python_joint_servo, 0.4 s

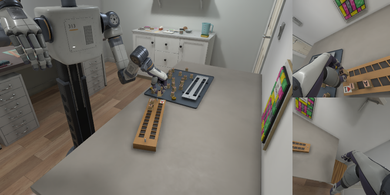R joints 99 74 -63 120 -97 93 -137, 469 -328 1261, 0 0 -100, 100 0 0, 96, tips 15 -12 123, 21 106 124, 4 106 125, -13 107 122, -28 104 102. L joints 20 1 -20 116 -29 -114 49, 508 192 969, 0 1 -100, -69 -72 -1, 6, tips 16 -32 124, 17 -59 125, 7 -45 63, -10 -43 56, -22 -42 51. Torso joints 772. Base. Camera 1046 -487 1434, -59 63 -50, 73 69 1
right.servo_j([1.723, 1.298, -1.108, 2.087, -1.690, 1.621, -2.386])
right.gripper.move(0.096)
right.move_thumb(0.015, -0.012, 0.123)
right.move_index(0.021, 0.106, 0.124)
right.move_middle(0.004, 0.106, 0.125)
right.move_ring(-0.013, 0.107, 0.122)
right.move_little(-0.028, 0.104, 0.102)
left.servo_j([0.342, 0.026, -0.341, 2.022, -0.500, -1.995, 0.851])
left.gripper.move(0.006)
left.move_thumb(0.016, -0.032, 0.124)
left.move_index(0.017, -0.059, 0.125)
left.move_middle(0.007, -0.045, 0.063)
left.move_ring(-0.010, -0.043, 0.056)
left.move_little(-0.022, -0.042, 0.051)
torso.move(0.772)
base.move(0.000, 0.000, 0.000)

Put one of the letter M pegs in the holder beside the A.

right.servo_j([1.725, 1.296, -1.107, 2.087, -1.689, 1.623, -2.385])
left.servo_j([0.368, -0.014, -0.514, 1.911, -0.442, -1.918, 0.924])
left.gripper.move(0.000)
left.move_thumb(0.018, -0.047, 0.119)
left.move_index(0.019, -0.044, 0.120)
left.move_middle(0.007, -0.045, 0.062)
left.move_ring(-0.010, -0.043, 0.055)
